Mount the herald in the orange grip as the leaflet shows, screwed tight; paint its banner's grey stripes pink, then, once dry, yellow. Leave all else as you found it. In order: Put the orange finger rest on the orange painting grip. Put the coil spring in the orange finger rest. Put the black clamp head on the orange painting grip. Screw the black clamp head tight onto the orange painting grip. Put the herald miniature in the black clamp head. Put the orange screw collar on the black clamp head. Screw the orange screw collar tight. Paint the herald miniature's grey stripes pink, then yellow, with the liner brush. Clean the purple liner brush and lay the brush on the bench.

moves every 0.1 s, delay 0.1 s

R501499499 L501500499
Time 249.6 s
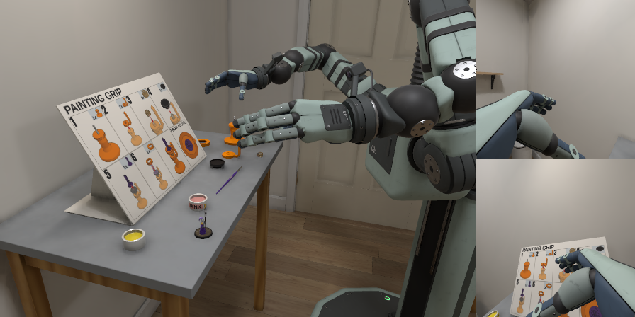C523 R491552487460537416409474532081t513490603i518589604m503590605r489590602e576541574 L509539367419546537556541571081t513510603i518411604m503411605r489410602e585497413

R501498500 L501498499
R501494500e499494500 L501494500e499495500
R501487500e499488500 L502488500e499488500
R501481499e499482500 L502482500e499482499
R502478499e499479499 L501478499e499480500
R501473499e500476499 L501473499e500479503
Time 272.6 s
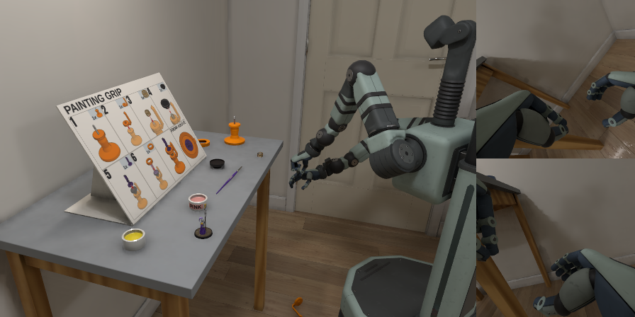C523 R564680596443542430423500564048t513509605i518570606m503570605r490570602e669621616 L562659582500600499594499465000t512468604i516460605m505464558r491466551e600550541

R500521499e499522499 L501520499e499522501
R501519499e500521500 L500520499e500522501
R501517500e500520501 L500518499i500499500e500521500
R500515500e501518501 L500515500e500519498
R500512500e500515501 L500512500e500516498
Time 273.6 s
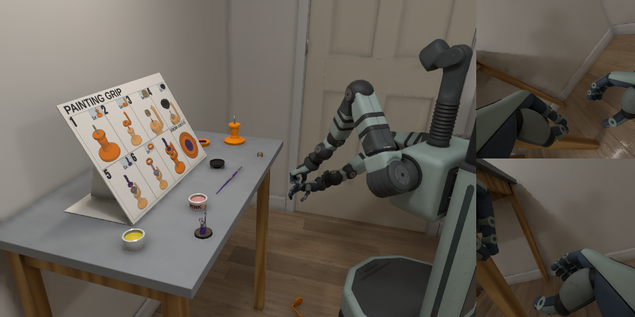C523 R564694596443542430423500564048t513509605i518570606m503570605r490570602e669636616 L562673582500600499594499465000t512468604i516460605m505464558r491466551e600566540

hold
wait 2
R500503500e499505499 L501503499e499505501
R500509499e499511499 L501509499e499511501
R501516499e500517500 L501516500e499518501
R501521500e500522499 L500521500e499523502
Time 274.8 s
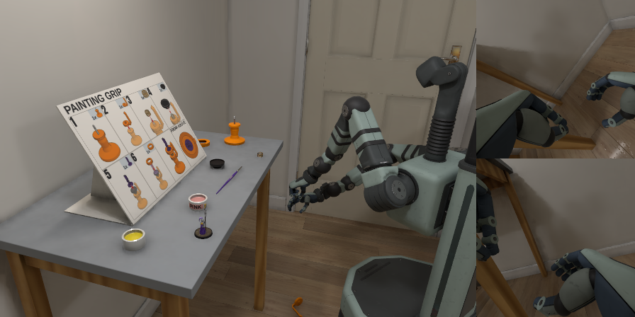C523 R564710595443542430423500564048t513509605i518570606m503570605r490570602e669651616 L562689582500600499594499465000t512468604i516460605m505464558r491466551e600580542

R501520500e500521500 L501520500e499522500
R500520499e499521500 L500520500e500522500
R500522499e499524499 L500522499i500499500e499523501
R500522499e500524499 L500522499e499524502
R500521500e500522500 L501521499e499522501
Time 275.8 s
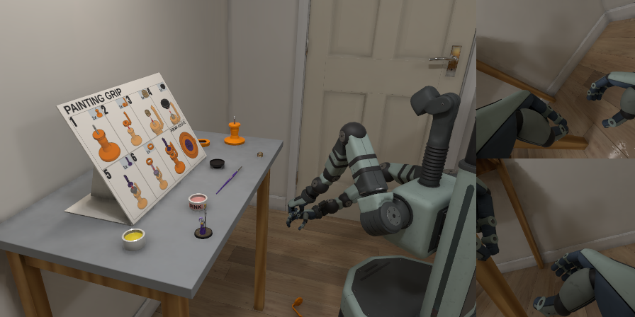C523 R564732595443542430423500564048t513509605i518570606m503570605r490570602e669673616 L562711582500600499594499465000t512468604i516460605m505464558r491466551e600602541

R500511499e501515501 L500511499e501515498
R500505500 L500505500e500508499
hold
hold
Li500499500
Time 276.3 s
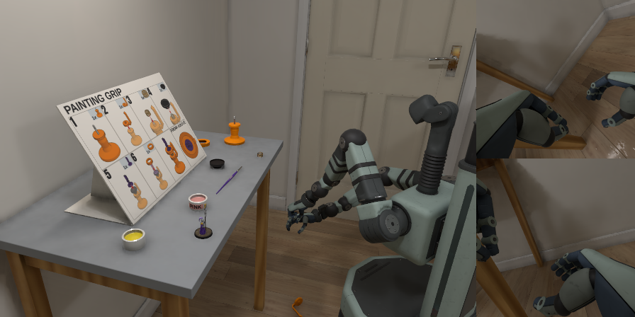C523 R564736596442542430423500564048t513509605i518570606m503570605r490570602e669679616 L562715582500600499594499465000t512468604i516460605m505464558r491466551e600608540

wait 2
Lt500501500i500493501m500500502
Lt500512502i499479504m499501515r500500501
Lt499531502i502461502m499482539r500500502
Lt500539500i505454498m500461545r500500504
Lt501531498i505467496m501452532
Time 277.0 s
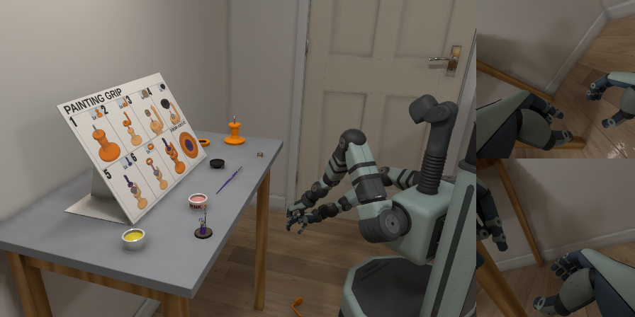C523 R564736595443542430423500564048t513509605i518570606m503570605r490570602e669679616 L562715582500600499594499465026t511486606i516435609m504460584r491466552e600608540

Lt501518497i503482496
Lt501509498i501493498m501482501
Li500498499m500489499
Lt500502500r500501501
L500501499t500499500i500501500m500501499
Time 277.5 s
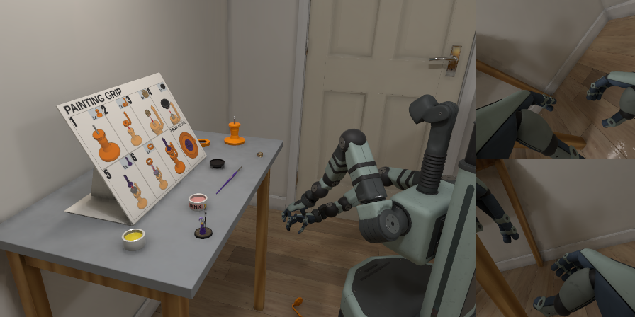C523 R564736595443542430423500564048t513509605i518570606m503570605r490570602e669679616 L562715582500600499594499465081t512512603i520411604m505413606r491466555e600608540

L499507496501503498500t500495502i500503501m500508500
L498515493503506496500t500491502i500506500m500511500
L496525489505510494500t500488502i500508500m500511501
L495533485506513493500t500489501i500509499m500511500
L494540482506515492500i500508499m500512500
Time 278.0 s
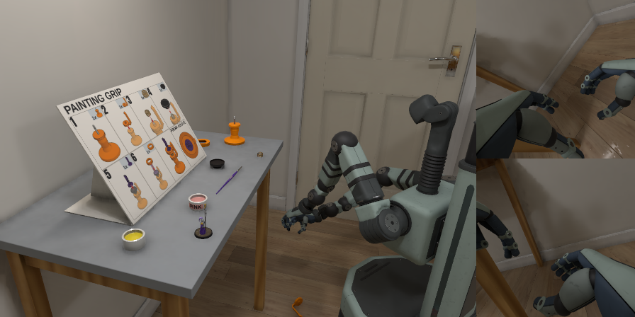C523 R564736595443542430423500564048t513509605i518570606m503570605r490570602e669679616 L561723579507600503589495455068t512503605i520421606m505424606r491467556e593610540

L494543482507516492500t500495499i500509500m500512500
L494546481508516492500t500497498i500510500m500505500
L494547481508515492500t500494499i500511500m500505500
L495549480508514493500t500491500i500505500m500503500
L495550479508513495500t500489500i500504500
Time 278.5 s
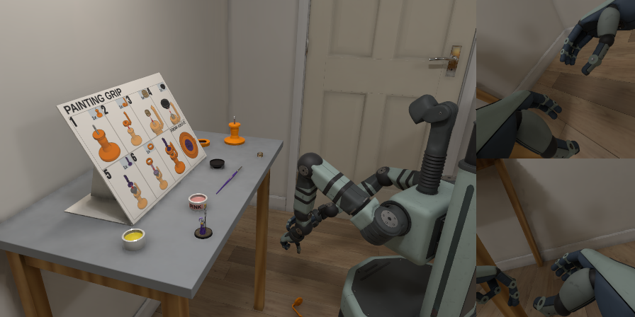C523 R564736595443542430423500564048t513509605i518570606m503570605r490570602e669679616 L558747570523597511572490431045t512493604i520436605m505436605r491467556e564628534

L496551478508512496500t501492500i500504500m500505499r500500499
L496550477508512496500t500501500i500501500m500501500
L498550476508512496500t500501500i500501500
L499549476508511497500t500498500
L503548481507508498500r500500501
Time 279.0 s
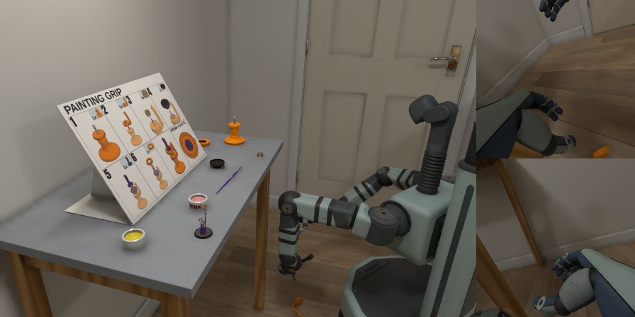C523 R564736595443542430423500564048t513509605i518570606m503570605r490570602e669679616 L557774559534593517554496416035t513487605i520438605m505439605r491467555e547660523

L506544489505506499500
L508535497503503499500
L509525502
L506513502
L503505501
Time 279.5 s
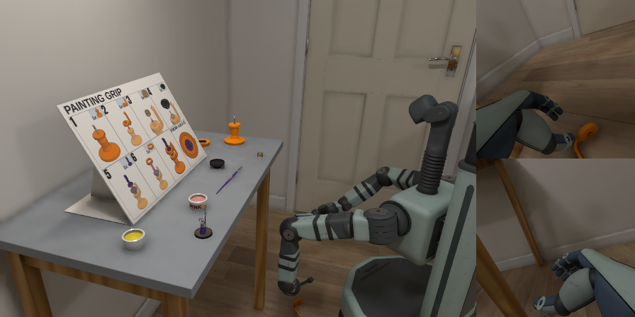C523 R564736595443542430423500564048t513509605i518570606m503570605r490570602e669679616 L561793555537591520548500412032t513483605i520439605m505439605r491467556e549685519

hold
L500499500
hold
hold
L500499500
L499499501
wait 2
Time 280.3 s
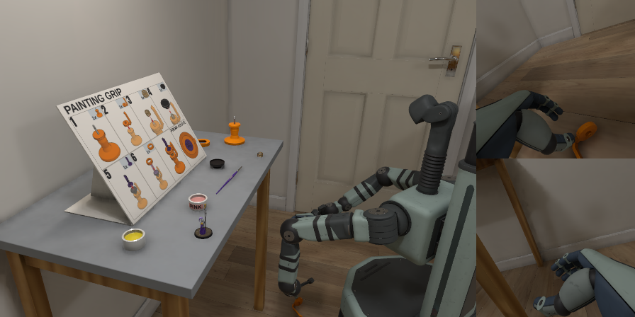C523 R564736595443542430423500564048t513509605i518570606m503570605r490570602e669679616 L561793556537591520548500412032t513483605i520439605m505439605r491467556e550686519

hold
L505505501500501500500
L510511503500502501500
L511514504
L509512504500501500500
L508511503500501500500
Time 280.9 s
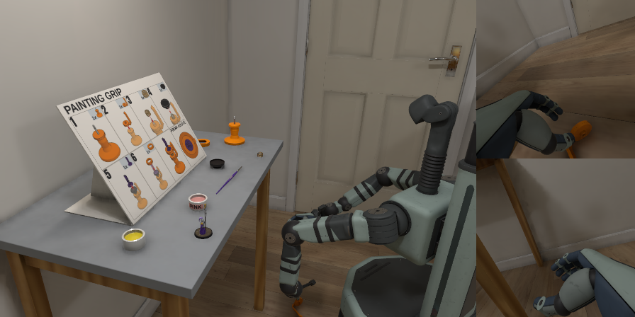C523 R564736595443542430423501564048t513509605i518570606m503570605r490570602e669679616 L563797557537591519547500412032t513483605i520439605m505439605r491467556e552690520

L506511502
L505511502
L505510502
L503506501
hold
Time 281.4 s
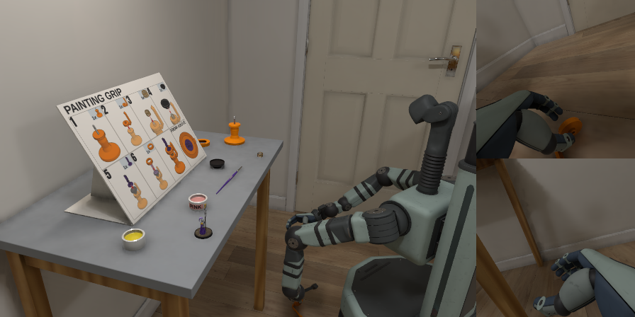C523 R564736595443542430423500564048t513509605i518570606m503570605r490570602e669679616 L567803558537591519546500411032t513483605i520439605m505439605r491467556e555696521

hold
hold
L501500500t500496500i500503500m500504500
L501501501t500495500i500505500m500505500
Lt500495500i500505500m500505500
Lt500495500i500505500m500505500
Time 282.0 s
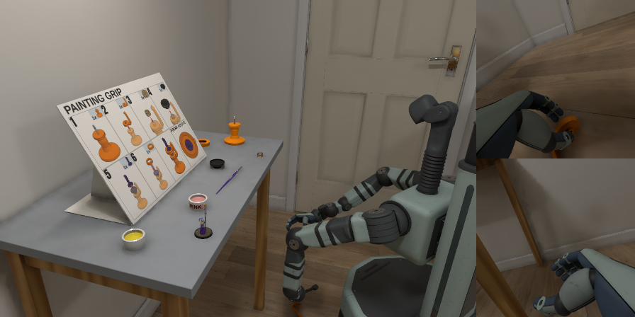C523 R564736595443542430423500564048t513509605i518570606m503570605r490570602e669679616 L567804559537591519546500411025t513480605i520442605m505442605r491467556e556696521

Lt500495500i500505500m500505500
Li500505500m500506500
Lt500495500i500505500m500506500
Lt499495500i500505500m500506500
Lt499495500i500505500m500506500
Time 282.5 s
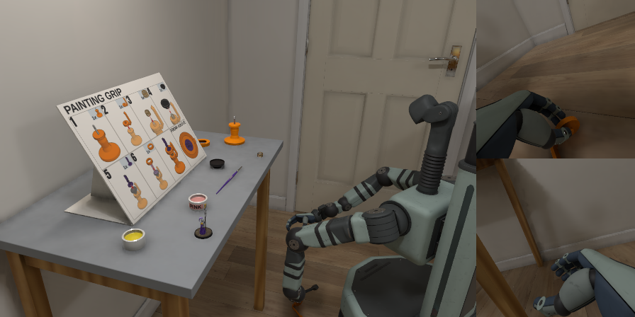C523 R564736595443542430423500564048t513509605i518570606m503570605r490570602e669679616 L567804559537591519546500411011t513473605i520449605m505450606r491467556e556697521

Lt500495500i500505500m500506500
Lt500498500i500506500m500501500
Lt500499500i500506500m500500499
Lt501491497i499503498m500505497r500500499
Lt501484494i498505497m499508496r500500497
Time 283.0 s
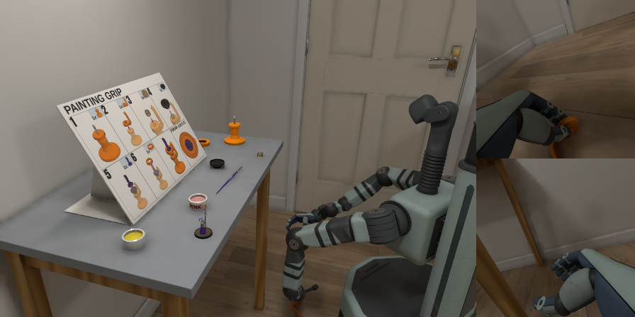C523 R564736595443542430423500564048t513509605i518570606m503570605r490570602e669679616 L567804559537591519546500411006t513472606i521455606m505453606r491467556e556696521

Lt502479492i498507496m499510496
Lm499509496
Lt502482493r500500498
L500498500r500500498
L500491500r500500498
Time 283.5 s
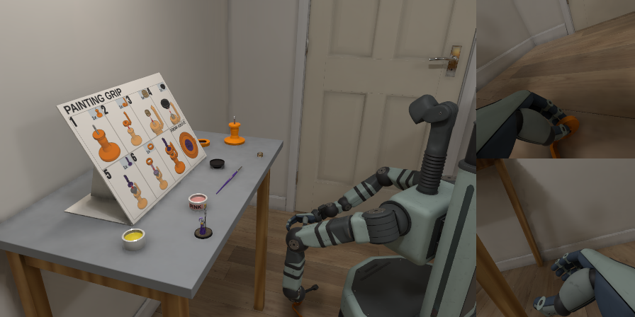C523 R564736595443542430423500564048t513509605i518570606m503570605r490570602e669679616 L567804559537591519546500411003t513470605i520454605m505454606r491467552e556697521

L500483500r500500498
L500476500500499499500
L500472500500497497500r500499498
L499470500501495495500
L499469500501494493500
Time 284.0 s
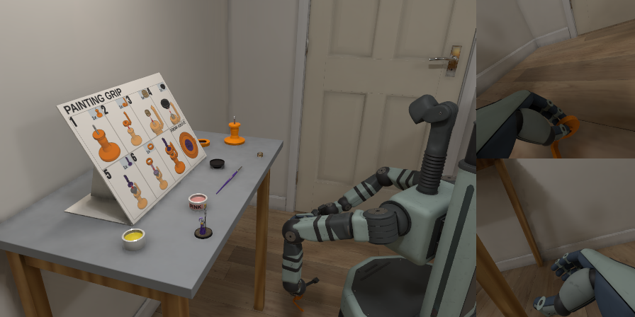C523 R564736595443542430423500564048t513509605i518570606m503570605r490570602e669679616 L567794558539590520548499412003t513470605i520454605m505454606r491466550e552688522

L499467499500492491500m499510495r500499498
L499465499500490490500
L498465499501487487500
L498466499501485485500
L498467499501484484500
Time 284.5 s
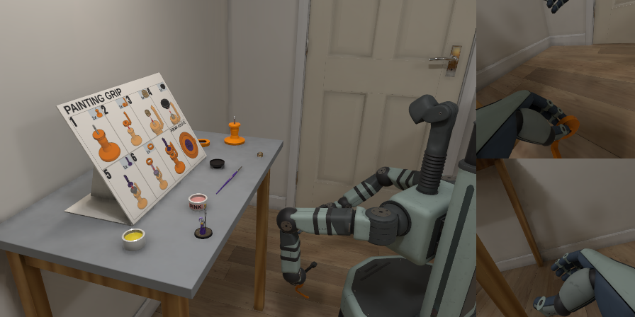C523 R564736595443542430423500564048t513509605i518570606m503570605r490570602e669679616 L566776558551581530563489423003t513470605i520454605m505455606r491465547e546674518

L499466499501484483500
L499466498501484483500
L498466498501484483500
L499467499501484483500
L499466499501484483500
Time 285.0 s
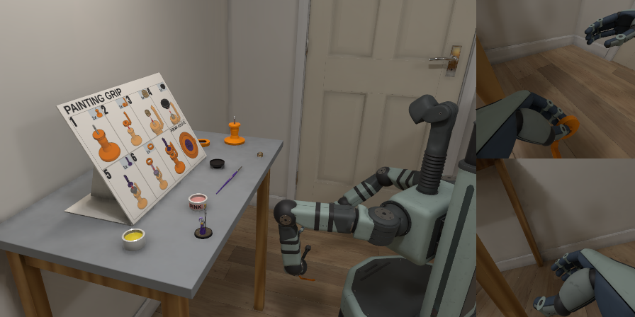C523 R564736595443542430423500564048t513509605i518570606m503570605r490570602e669679616 L566758558561563548576469443003t513470605i520454605m505455606r491465547e542660508

L500464500501484483500
L500462502501484483500
L501463507501484483500
L501465513501484484500
L502467519500484484500
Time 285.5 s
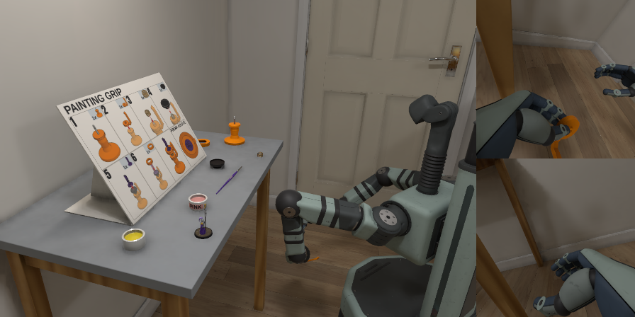C523 R564736595443542430423500564048t513509605i518570606m503570605r490570602e669679616 L566739560561543567577446465003t513470605i520454605m505455606r491465547e542646499

L503468525500484483500
L505466532501483483500t501482493i498509496r500499499
L505464536501483483500
L506464537501484484500
L505466536501485484500
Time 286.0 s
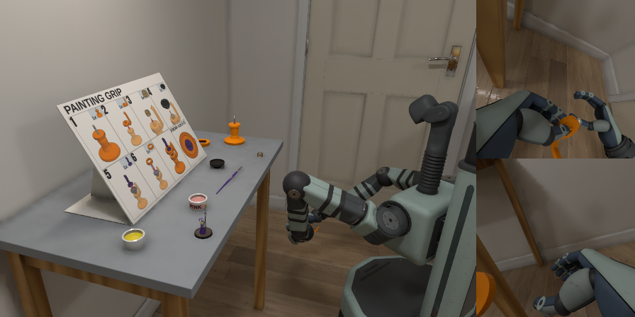C523 R564736595443542430423501564048t513509605i518570606m503570605r490570602e669679616 L567721576548526584565425486003t513470605i520454605m505455606r491464547e548631504

L505470532500487486500
L504474527500489488500
L504480521500491491500
L503485515501493493500
L502491508
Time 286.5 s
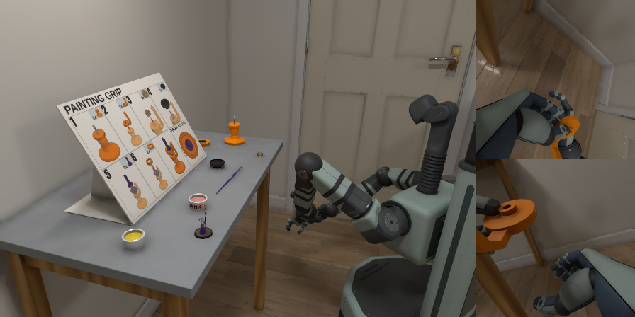C523 R564736595443542430423500564048t513509605i518570606m503570605r490570602e669679616 L568708590535516592549413497003t513470605i520454605m505455606r491464546e558618512

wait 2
L500500500
hold
R501498500 L500498500
R501495500e499496500 L501494500e501495501
R501491500e499492499 L501491499e501491502
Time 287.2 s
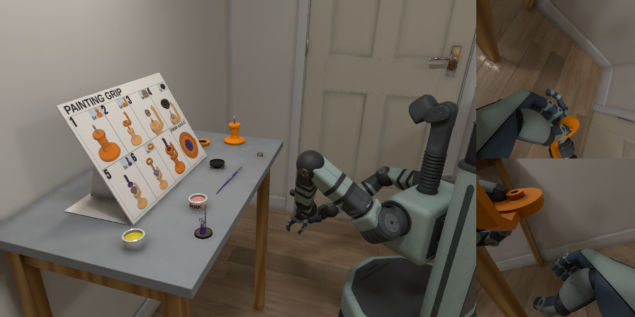C523 R564736595443542430423501564048t513509605i518570606m503570605r490570602e669679616 L568706592533515593547412497003t513470605i520454605m505455606r491464546e559617513

R500487499e499489499 L501488499e500488502
R500484499e499486499 L500485500e499486501
R500481500e499483499 L500481500e499483501
R501478500e500480499 L501478500e500479501
R501476500e500478500 L501476500e501477500
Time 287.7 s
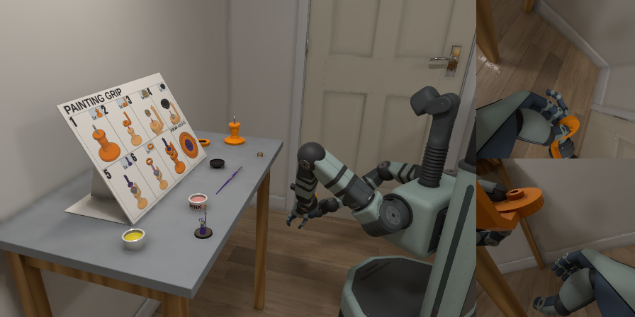C523 R564728595443542430423500564048t513509605i518570606m503570605r490570602e669672616 L568698592533515593548412497003t513470605i520454605m505455606r491464546e559610513

R501472500e500475501 L501473500e503475498
R500475499e500478501 L501475499e502477499
R500477499e500480500 L500477499e501479500
R500481500e499482499 L500480500e499481501
R501480500e499481499 L500480500e499481501
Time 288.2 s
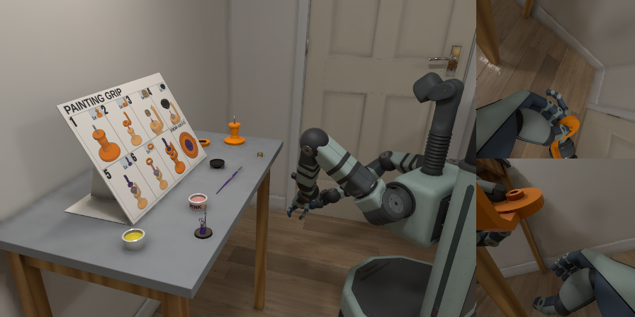C523 R564716595443542430423500564048t513509605i518570606m503570605r490570602e669660617 L568686591533515593548412497003t513470605i520454605m505455606r491464546e560598512

R501480500e500481499 L501479500e499481501
R501477500e500480500 L501478500e500479501
R501478500e500481499 L501479500e500480501
R500480499e499481499 L501480500e499481501
R500481500e499482499 L500480500e499481501
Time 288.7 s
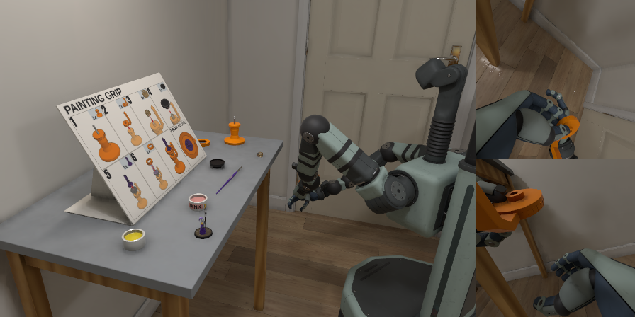C523 R564705595443542430423500564048t513509605i518570606m503570605r490570602e669649617 L568676592533515593548412497003t513470605i520454605m505455606r491464546e560587512

R500478500e500480500 L500478500e500479501
R501477500e500480500 L501478499e500479501
R501478499e499480499 L501478499e500479501
R501480499e499480499 L501479499e499480501
R501479500e499481499 L501479500e499480502
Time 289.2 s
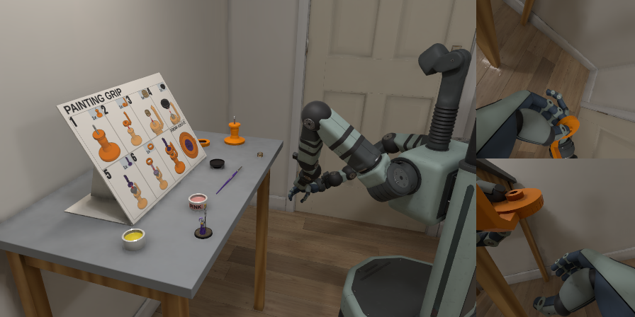C523 R564694595443542430423500564048t513509605i518570606m503570605r490570602e669638617 L568665591533515593548412497003t513470605i520454605m505455606r491464546e560576512

R501477500e500479500 L501477500e500479501
R501477500e500479500 L500477500e500478501
R500478499e499480499 L501478500e500479501
R500479500e499480499 L501479500e500480501
R500478500e499480500 L501479500e500480501
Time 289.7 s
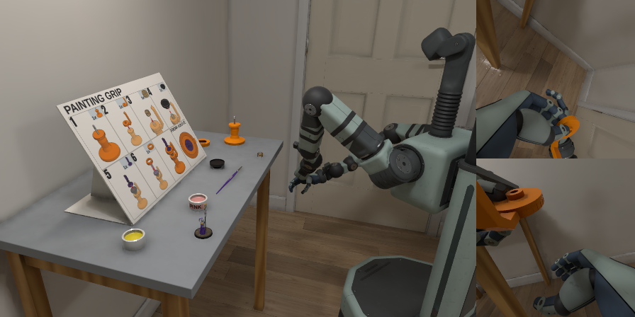C523 R564683595443542430423500564048t513509605i518570606m503570605r490570602e669627617 L568654592533515593548412497003t513470605i520454605m505455606r491464546e560565512

R501478500e500480500 L501479499e500480501
R501478499e500481500 L501478499e500480501
R501479500e500481499 L500479500e499480501
R501479500e499481499 L500479500e499481502
R501478500e499479499 L501478500e500479501
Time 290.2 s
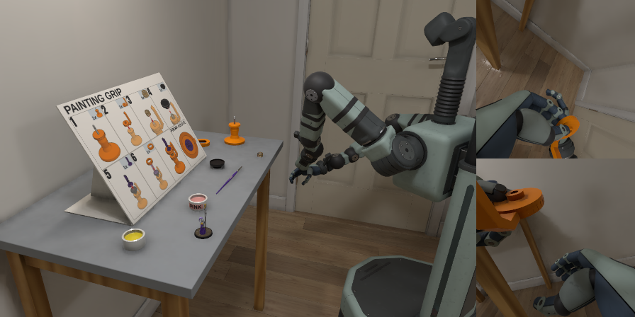C523 R564672596443542430423500564048t513509605i518570606m503570605r490570602e669616617 L568643592533515593548412497003t513470605i520454605m505455606r491464546e560555512

R501479499e499480499 L501478499e500480501
R501478499e499480499 L501478499e500479501
R501478499e500480499 L501478499e500479501
R500479500e499481499 L501479500e499480502
R501478500e499480499 L501478500e499480501
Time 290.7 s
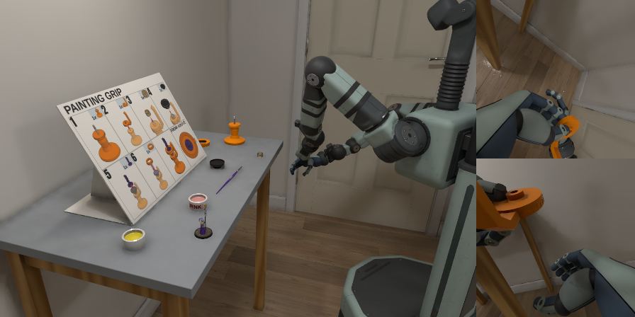C523 R564661595443542430423500564048t513509605i518570606m503570605r490570602e669605617 L568632591533515593548412497003t513470605i520454605m505455606r491464546e560544512

R501478500e499479499 L501478500e499480501
R501477500e500479500 L501477500e500479501
R501478499e499480499 L501478500e500479502
R501477499e500480499 L501478500e500479501
R501478499e499480499 L501478499e500479501
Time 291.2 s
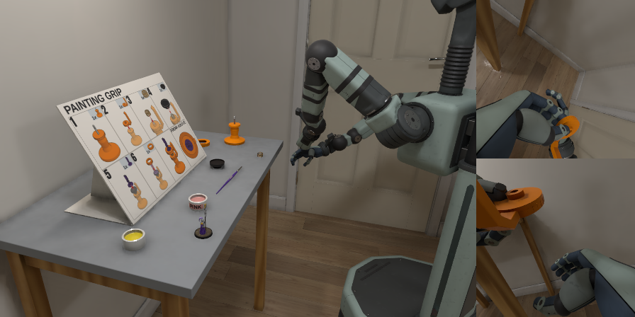C523 R564650595443542430423500564048t513509605i518570606m503570605r490570602e669594617 L568621592533515593548412497003t513470605i520454605m505455606r491464546e560533512

R501478500e499480499 L501478499e500479501
R501478500e499480499 L501478499t500482493i497510496e500479501
R501480500e499482499 L501480500e499481502
R501483500e499484498 L501483500e498483503
R501486499e498487498 L501486500e497487504
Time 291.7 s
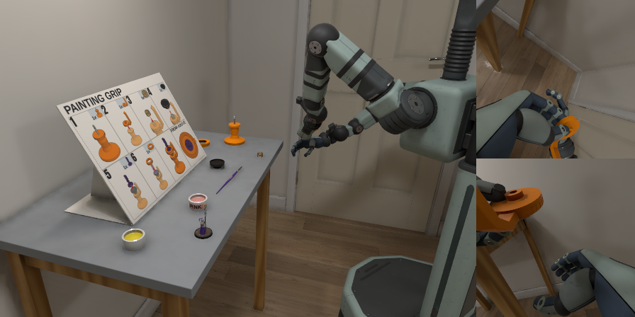C523 R564640596443542430423500564048t513509605i518570606m503570605r490570602e669583617 L568610592533515593548412497003t512470605i520455605m505455606r491464546e560522512

R501489499e499491498 L501490499e498490503
R501493499e499495499 L501493499e499494502
R501496500 Le500498501
hold
hold
hold
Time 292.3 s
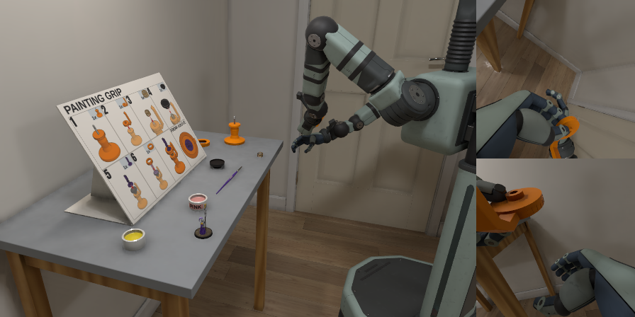C523 R564636595443542430423501564048t513509605i518570606m503570605r490570602e669579616 L568607592533515593548412497003t512470605i519455605m505455606r491464546e559517513

hold
R501497500 L501497500
R501493500e499495499 L501493500e500495501
R501487499e499489499 L501487499e500488501
R501481499e499483499 L501481499e500482501
R501476499e499479500 L501476499e501478500
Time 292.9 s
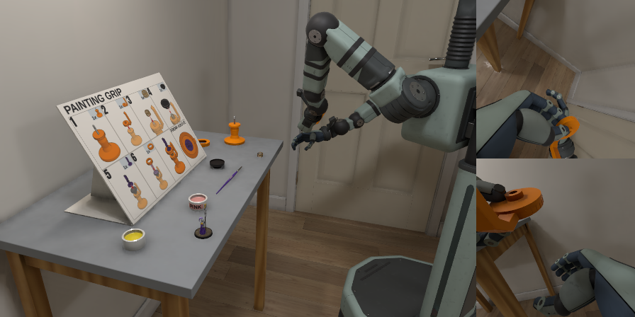C523 R564633595443542430423500564048t513509605i518570606m503570605r490570602e669576616 L568603592533515593548412497003t512470605i519455605m505455606r491464546e559514513

R501472500e500475501 L501472500e502475499
R501473500e500476500 L501473500e502475499
R501476500e499478500 L501476500e501477501
R501479499e499481499 L501480500e499480502
R501479499e499481499 L501479500e499480502
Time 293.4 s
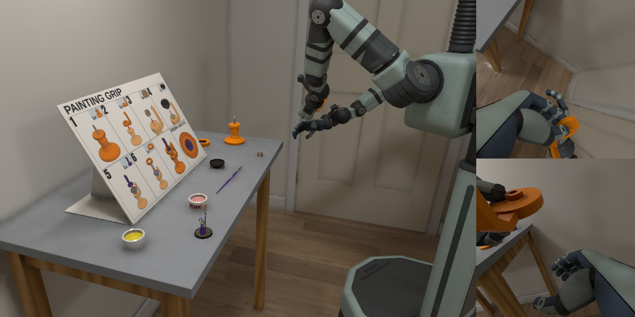C523 R564620596443542430423500564048t513509605i518570606m503570605r490570602e669564617 L568590592533515593548412497003t512470605i519455605m505455606r491464546e560502512

R501478499e499480499 L501477499e500479501
R501477500e499479499 L501477499e500478501
R501477500e499479499 L501478499e500479501
R501478500e499480499 L501478500e500480501
R501479499e499481499 L501478500e500480501
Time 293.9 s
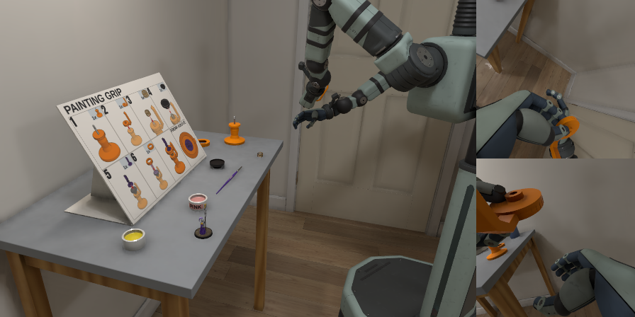C523 R564609596443542430423500564048t513509605i518570606m503570605r490570602e669553617 L568579591533515593548412497003t512470605i519455605m505455606r491464546e560491512

R501479499e499482499 L501479500e499481502
R501479499e499481499 L501479499e499480502
R501478500e499480499 L501478499t502482493i498509496m500511494e500479502
R501479500e499480499 L501479499e500480502
R501482500e499483498 L502482500e498483503
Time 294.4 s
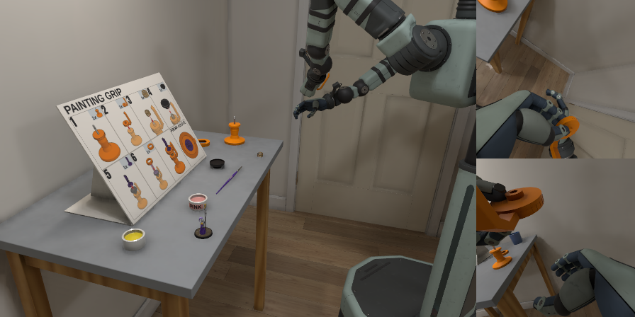C523 R563598595443542430423500564048t513509605i518570606m503570605r490570602e669542617 L568568592533515593548412497003t512470605i519455605m506455606r491464546e560480512

R501488499e498489498 L501488500m499509495e497489504
Le498495504
L501499499
Li499508497
R502498500
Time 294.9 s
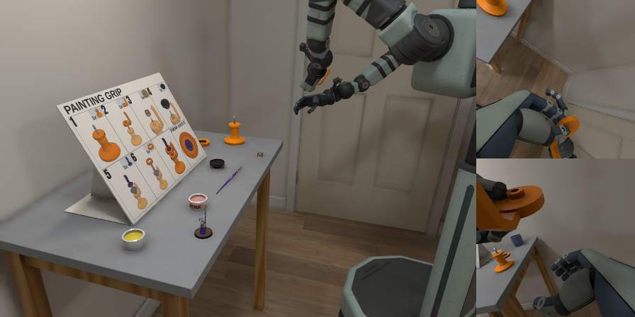C523 R563594595443542430423501564048t513509605i518570606m503570605r490570602e669537616 L568565592533515593548412497003t512470605i519455605m507455605r491464546e559475513

hold
B501501501
B507506511
B518514527
B530524544
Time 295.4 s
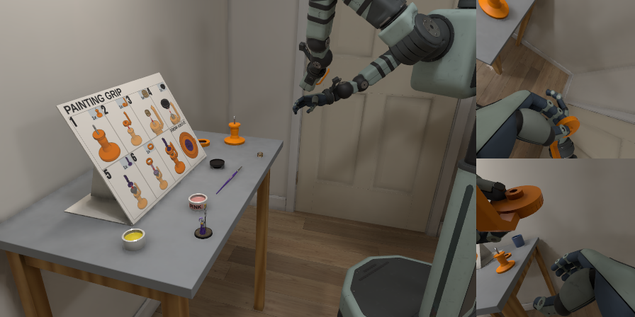C523 R561594594444542429422500562048t513509605i518570606m503570605r490570602e667537616 L566564590531515594548412498003t512470605i520455605m507455605r491464546e558475512

B539532557
B543536563
B543536564
L503497497500500500500 B538532557
B531525546
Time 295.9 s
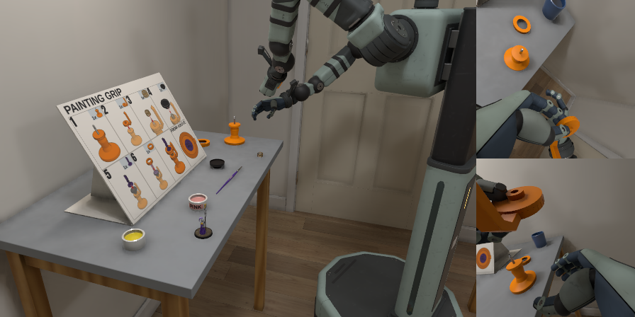C523 R517595576460542419410501544048t513509605i518570606m503570605r490570602e621537620 L523565573511515598547412508003t512470605i520455605m507455605r491464546e535475496

B519515529
hold
hold
hold
hold
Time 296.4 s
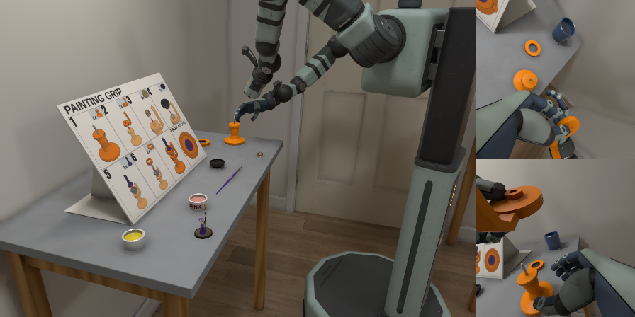C523 R506594568466542416408500538048t513509605i518570606m503570605r490570602e601536619 L512564565504515599546412511003t512470605i520455605m507455605r491464546e526474487

Lt503482493i498507497m497510495
hold
hold
hold
hold
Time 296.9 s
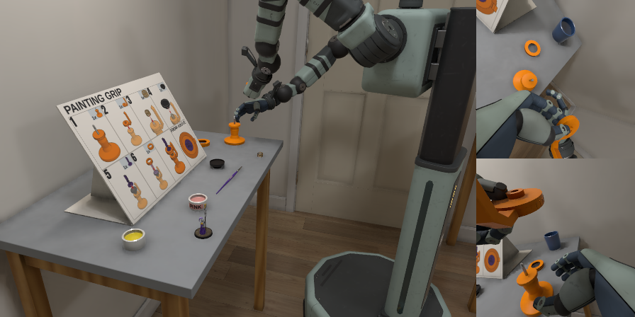C523 R506594567466542416408501538048t513509605i518570606m503570605r490570602e601537618 L511565565504515599546412511003t513470605i519454605m506455605r491464546e526475487

hold
L498501496501499498500
L494503492502499495500
L490505487503498492500
L487508484504497490500
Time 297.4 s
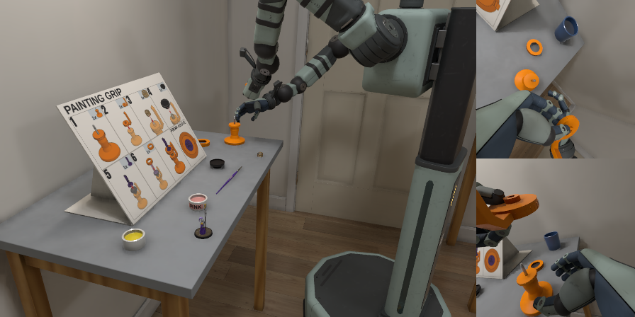C523 R506594568466542416408500538048t513509605i518570606m503570605r490570602e601536618 L510565563504513599542410510003t513470605i519454605m506455605r491464546e525476485

L484512481505497488500
L482515480506496486500t501482494
L482518480506496486500
L484519482507496487500
L487519485506496489500
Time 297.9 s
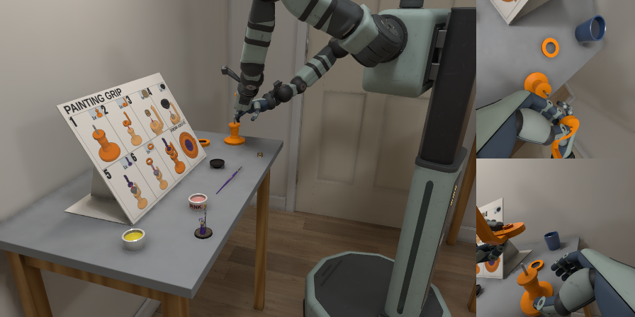C523 R506594567466542416408501538048t513509605i518570606m503570605r490570602e601536618 L501573554499503600519402503003t513470605i519454605m506455605r491464546e520486473

L490518488505496491500
L493516492503497493500
L496516495502499495500
L499514498t500482493
L501513499
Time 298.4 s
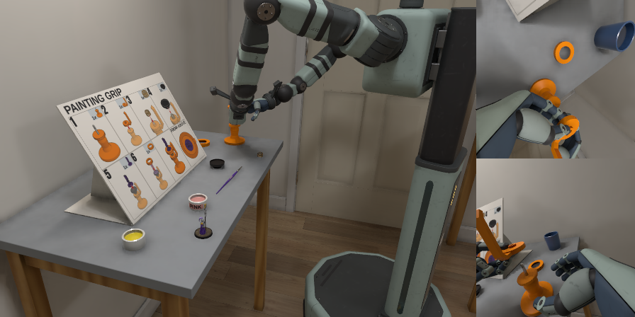C523 R506594567466542416408500538048t513509605i518570606m503570605r490570602e601536618 L496582549495496600505400496003t513470605i519454605m506455605r491464546e516498468

L502507500500499500500
L502502500
hold
hold
hold
hold
